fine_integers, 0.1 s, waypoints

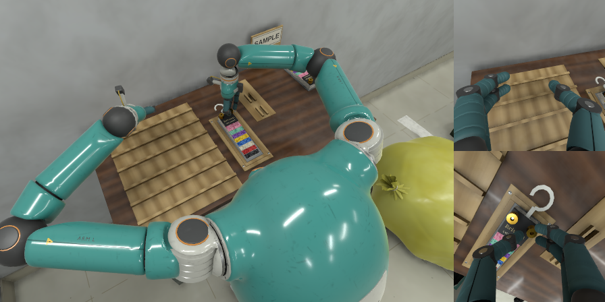R 495 -121 66, 0 0 -100, 63 -78 0, 18, tips 0 -18 145, 12 17 146, -12 17 147. L 558 193 185, 72 -23 -65, -30 -95 0, 63, tips 0 41 146, 12 -40 147, -12 -40 146. Base. Camera -96 240 811, 49 -28 -83, -53 -85 -3
49520,-12136,6620,29575,10511,-78,1772,0,-1784,14517,1152,1680,14627,-1151,1716,14660,55785,19350,18522,27061,-4177,12476,6346,0,4089,14554,1152,-3967,14651,-1152,-3967,14648,0,0,0

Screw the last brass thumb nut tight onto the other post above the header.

49584,-12412,6420,21601,22814,-146,1746,0,-1796,14515,1152,1637,14620,-1152,1729,14655,55809,19275,18479,27069,-4184,12480,6362,0,4111,14555,1152,-3967,14655,-1151,-3967,14652,-28,10,0
